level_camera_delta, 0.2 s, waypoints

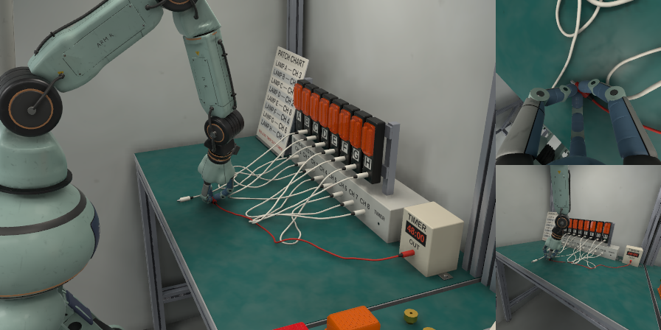R -110 664 1318, -18 93 33, 48 38 -79, 5, tips 0 -11 145, 13 1 145, -7 2 144. Base. Camera 681, -1 40 92, 100 2 0

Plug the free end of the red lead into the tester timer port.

R496502498500500501495t500501500i491502498m503500499 B500500500
